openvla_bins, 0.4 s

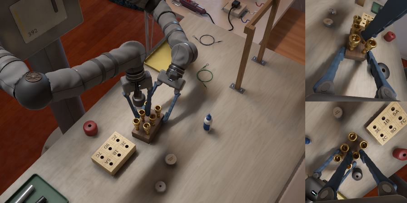R -39 40 1297, 11 76 64, -96 26 -14, 21. L 9 45 1360, -44 90 8, -87 -44 20, 73. Camera 1161, -4 -58 -81

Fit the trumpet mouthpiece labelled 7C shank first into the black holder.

125 93 88 128 127 126 0 128 128 128 128 128 128 131
